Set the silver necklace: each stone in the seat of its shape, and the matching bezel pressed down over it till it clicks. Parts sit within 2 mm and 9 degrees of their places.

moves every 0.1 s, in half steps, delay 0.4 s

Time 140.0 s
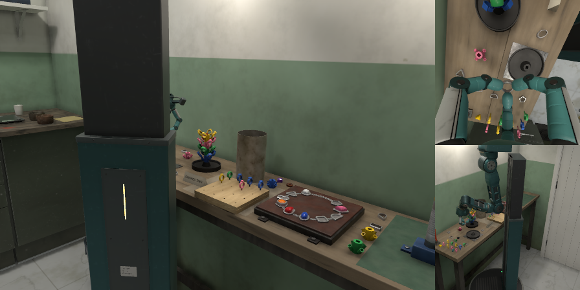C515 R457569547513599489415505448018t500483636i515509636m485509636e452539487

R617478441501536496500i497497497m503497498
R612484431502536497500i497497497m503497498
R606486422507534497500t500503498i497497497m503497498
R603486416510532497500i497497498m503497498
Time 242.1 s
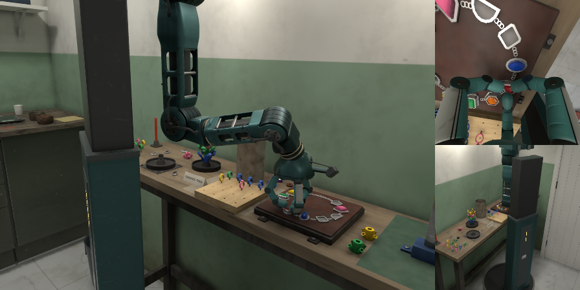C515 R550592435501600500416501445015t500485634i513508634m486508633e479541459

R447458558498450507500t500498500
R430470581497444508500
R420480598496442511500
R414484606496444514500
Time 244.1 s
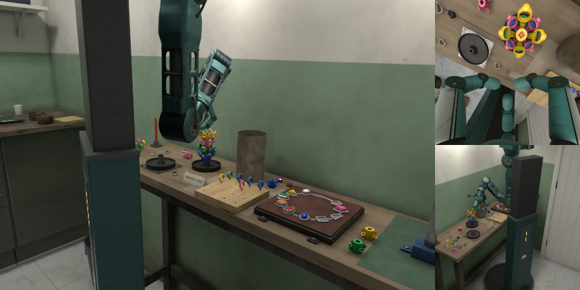C515 R481558517489599502574510433028t500477636i519511637m481511637e479541455

R438582588499426493500
R450580577499434496500
R459576569499442498500
R464568560500450500500
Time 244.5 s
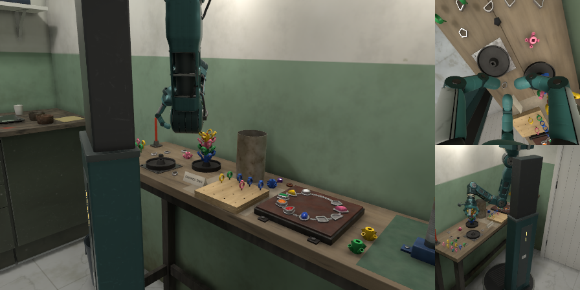C515 R462566538497600503599504487028t500477636i519511637m481511637e480539475

R471554546500458500500
R481538533500470500500
R489522520501482502500
R495510510501492502500
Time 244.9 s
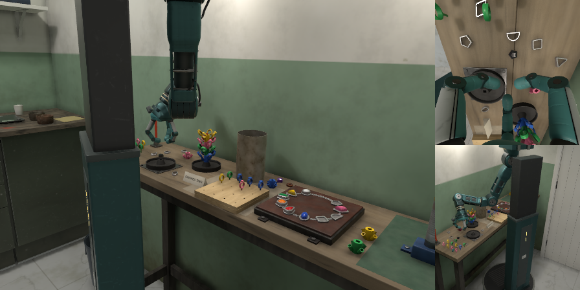C515 R451583555500600500593500536028t500477636i519511637m481511637e475532496

hold
hold
hold
hold
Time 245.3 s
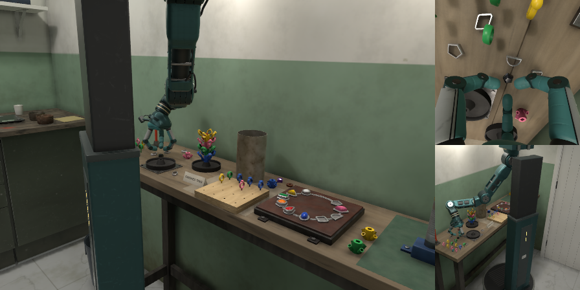C515 R446592562500600500582500557028t500477636i519511637m481511637e471524508

hold
R500514500
R500526500
R502530499
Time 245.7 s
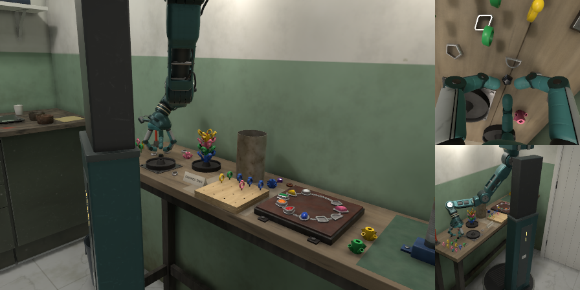C515 R446592563500600500581500558028t500477636i519511637m481511637e471524509

R500528500
R500520500
R500512500
hold
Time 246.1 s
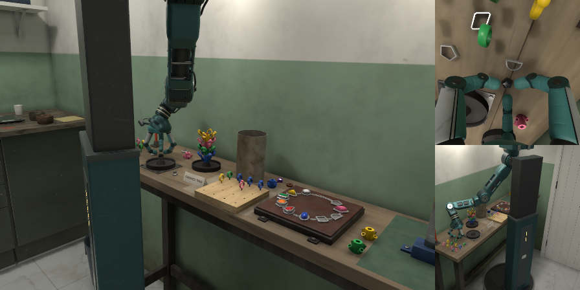C515 R446596563500600500581500558028t500477636i519511637m481511637e471524509

hold
Rt500503500i498499500m502499500
Rt500505500i496498500m504498500
Rt500505500
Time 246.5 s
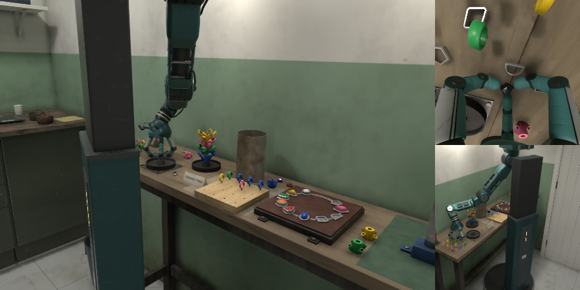C515 R446600563500600500581500558027t500477636i519511636m481511636e471522511

Rt500504500i496498500m504498500
Rt500503500i496498500m504498500
Rt500498500i499499500m500500501
Rt500500499i498499498m502499498
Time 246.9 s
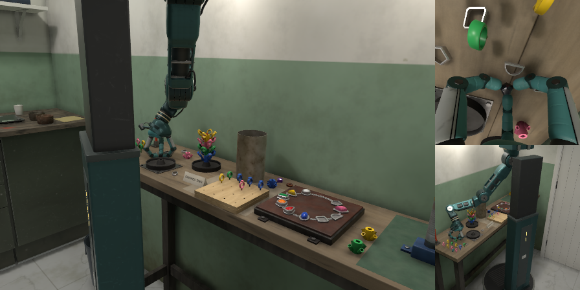C515 R446600563500600500581500558022t500481636i516509636m483510636e471522511

Rt500501499i497498498m503498498
Rt500503499
hold
hold
R499490498
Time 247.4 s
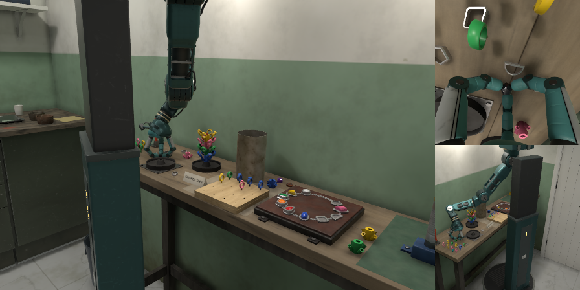C515 R446600563500600500581500558018t500482636i514508636m485509636e471522511

R502474499500504500500
R509448495500522500500
R518428487500544500500
R533418477502554499500
R547414465500558497500
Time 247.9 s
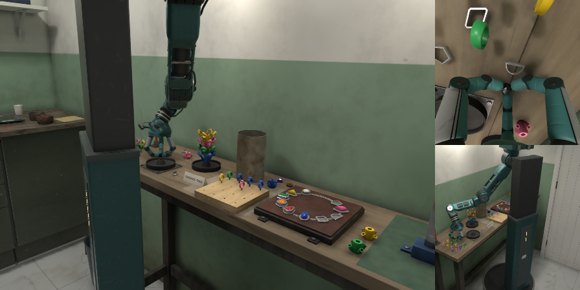C515 R446598563500600500582500558017t500483636i514508636m485509636e471523510

R558412458503562497500
R572410451506566498500
R584414444507568499500
R594424437507570499500
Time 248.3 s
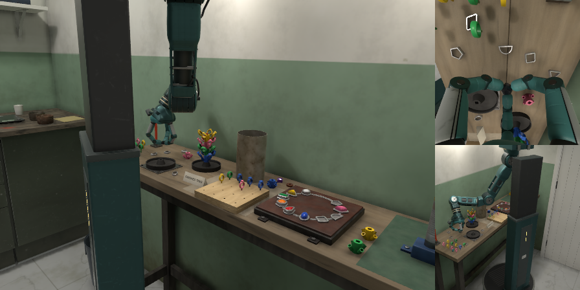C515 R451583559501600501596499529017t500483636i514508636m485509636e475530500

R601436434510572499500
R607452431510570499500
R610468432508564501500
R616480432507560499500
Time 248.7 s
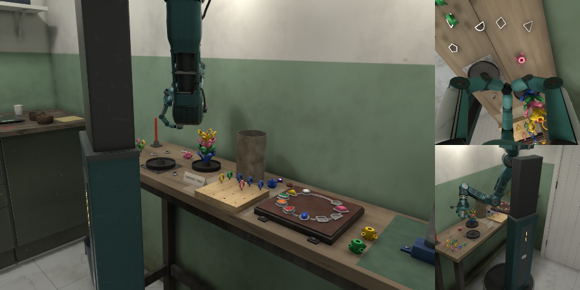C515 R467564548502600505598499480017t500483636i514508636m485509636e480537485

R617490431507556499500
R617496431507552499500
R616498429506548498500
R615498425505546496500
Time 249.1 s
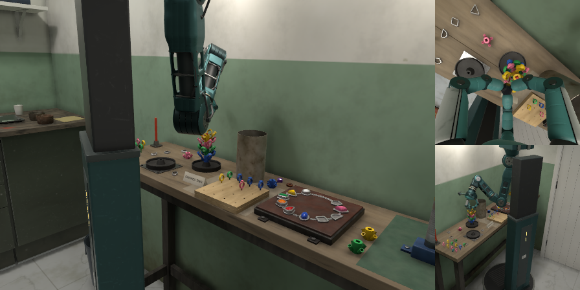C515 R491554533505599511576503435017t500483636i514508636m485509636e484540470

R615498422505544496500
R611500420505542496500
R610508416503538497500
R604520413502534499500
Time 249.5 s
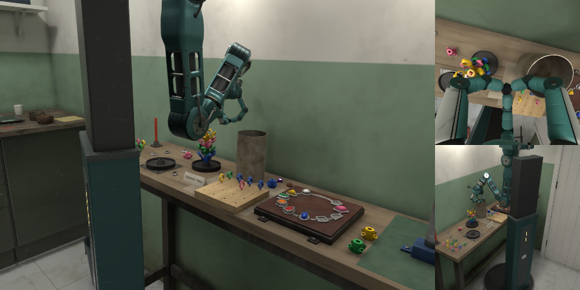C515 R516553518509599513547508412017t500483636i514508636m485509636e483541461

R600534411499528498500
R595548411496522501500
R589560413494514502500
R583568413491508505500
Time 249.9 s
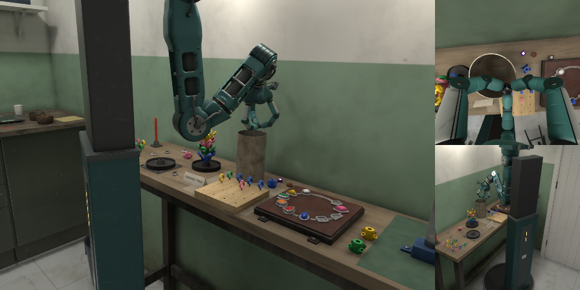C515 R539554500514598514519511402017t500483636i514508636m485509636e485541460

R580572412488504508500
R579572411488498510500
R578570409489490512500
R576564408491484511500
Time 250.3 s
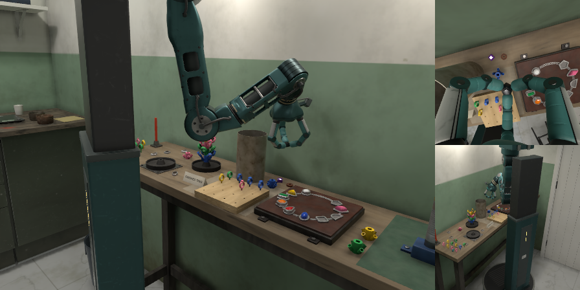C515 R559565481513599510505509401017t500483636i514508636m485509636e492540458

R567554416492482509500
R549538434494482505500
R530522455498484501500
R516510476500490500500
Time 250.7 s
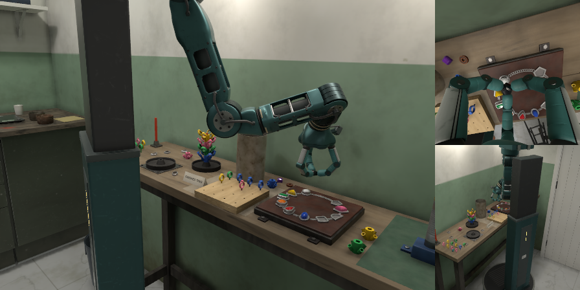C515 R575580462504600503508502400017t500483636i514508636m485509636e508536454

R508502488
R503500497i497500498m504499498
R501500502499500498500i497500498m504499498
Ri497500498m504499498
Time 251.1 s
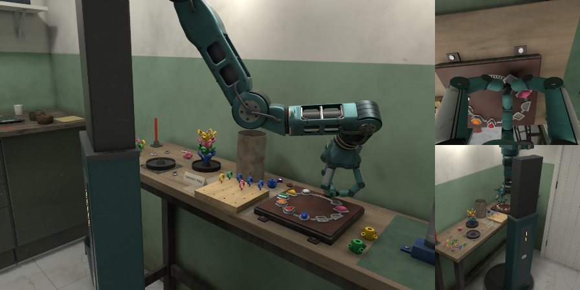C515 R584588449500600501520501402017t500483636i514508636m485509636e523529448

R500500500i497500499m504499498
Ri497500499m504499498
Ri497500499m504499498
Ri496500499m504499498
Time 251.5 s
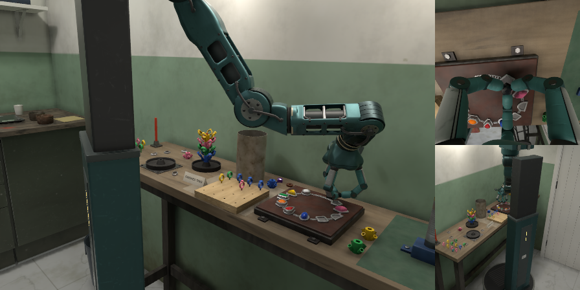C515 R585588448500600500521500402017t500483636i514508636m485509636e525528447

Ri496500499m504499498
R500504500i496500499m504499498
R500510500500498500500i497500498m504499498
R500516500500496500500i497500498m504499498
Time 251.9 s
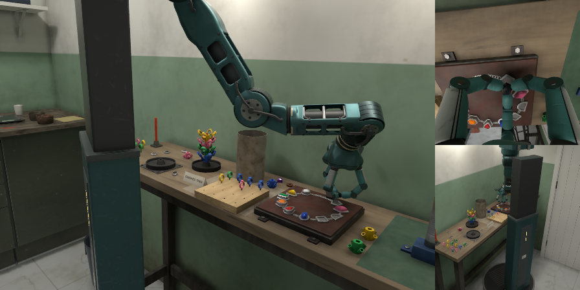C515 R585588448500600500521500402017t500483636i514508636m485509636e525528447

R503516500i497500498m504499498
R503514500i497500499m504499498
R500510500i497500499m504499498
R498506501t500501499i498500499m502499499
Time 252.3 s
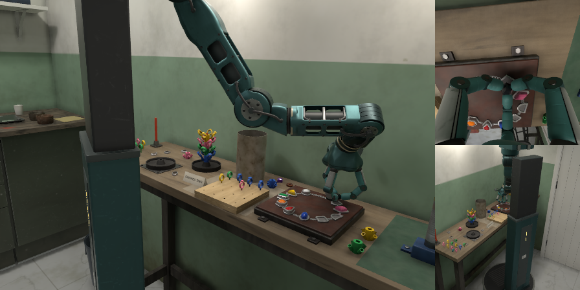C515 R585590448500600500522500402017t500483636i514508636m485509636e525528447

Rt500501500i499500500m501500500
Rt500499500i501500500m499500500
Rt500498500i502501500m498501500
Rt500497500
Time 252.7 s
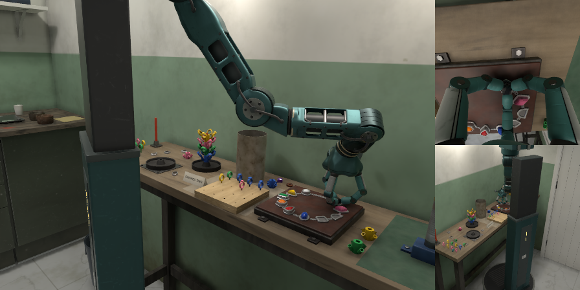C515 R585592448500600500523500403017t500483636i514508636m485509636e526527447

Rt500497500i502501500m498501500
Ri503502500
hold
hold
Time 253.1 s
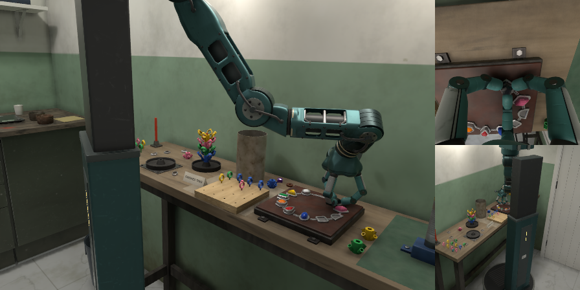C515 R585593448500600500523500403021t500481636i515509636m483510636e525527447

hold
R500484500
R498466501500504500500t500497500i502501500m497501500
R489450515500520497500
R473438533502536496500i502501500
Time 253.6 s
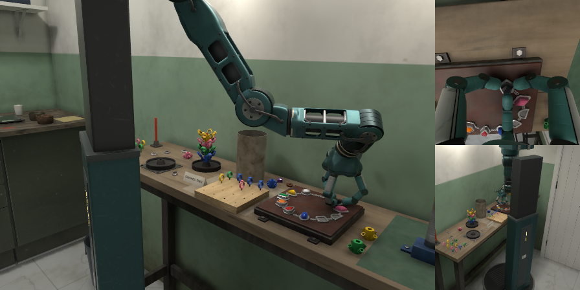C515 R585593448500600500523500403025t500479636i518510636m482510636e525527447

R449434560503538495500
R430436578506530492500
R421440586506520492500
R420442588508514493500
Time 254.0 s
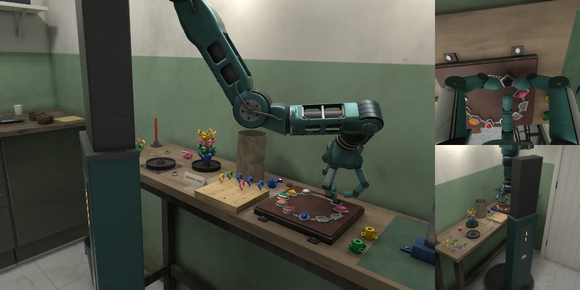C515 R585586449501600500516500401029t500477636i520511636m481511636e522529448

R418442586507508496500
R416444583507504499500
R413448580506500500500
R410454583503496503500
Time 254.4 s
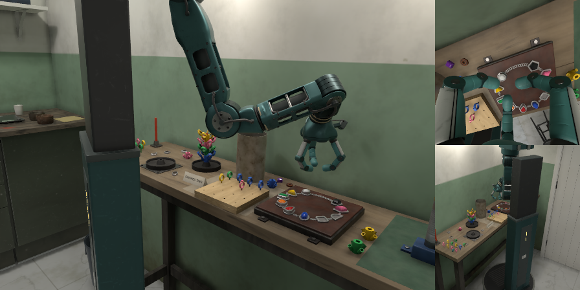C515 R571572465507600502494503400031t500476636i521512636m480512637e505537455

R407464585500490506500
R406476587497486508500
R403486586494484511500
R399494585492482512500
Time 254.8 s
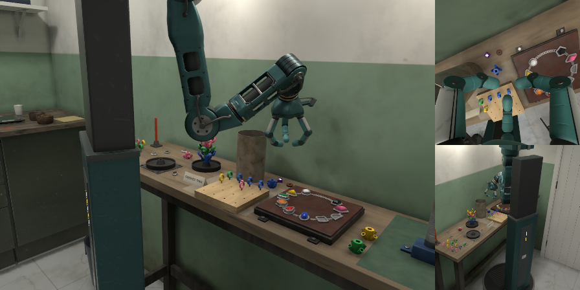C515 R553560483510599506490507401031t500476636i521512636m480512637e491540459

R395500580492480509500
R391502573492478509500
R386502567494476508500
R383502561494476505500
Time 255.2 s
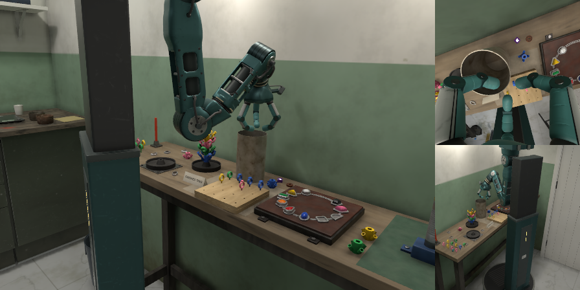C515 R533554501505600503499504400031t500476636i521512636m480512637e485541460

R380504553497476503500
R377508548498476501500
R375514542500474500500
R376520540503474500500
